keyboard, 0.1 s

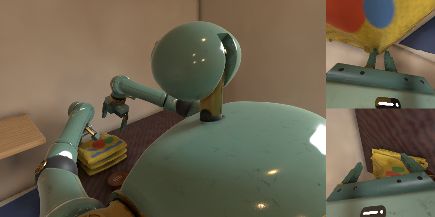R -263 354 815, -36 90 23, 77 43 -47, 110. L -418 412 712, -46 84 29, -52 0 -85, 22. Base. Camera 487, -2 35 94, 100 6 0

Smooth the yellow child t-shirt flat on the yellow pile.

L> a3 s3 q2 j1 z5
